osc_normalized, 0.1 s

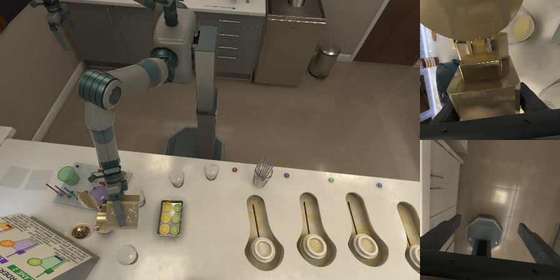R 622 2 396, 0 0 -100, 0 -100 0, 128. L 156 839 156, -21 66 -72, 27 -67 -69, 86. Base. Camera -222 1100 1202, 4 -55 -83, -100 -9 1

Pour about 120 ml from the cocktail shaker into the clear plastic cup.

[0.000, 0.000, 0.000, 0.000, 0.000, 0.000, -1.00, 0.001, 0.002, -0.001, -0.003, 0.016, 0.000, -0.18, 0.000, 0.000, 0.000]
